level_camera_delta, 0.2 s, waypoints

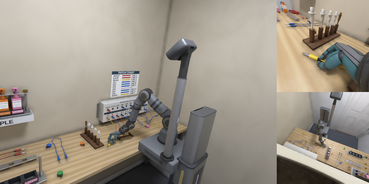R -139 766 1131, -22 82 -53, -92 0 38, 3, tips 13 28 103, 14 51 104, 5 36 59. Base. Camera 777, 3 26 96, 99 -11 0

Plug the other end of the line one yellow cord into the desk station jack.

R500500500500500500512t499491502i499508502m500500503 B500500500
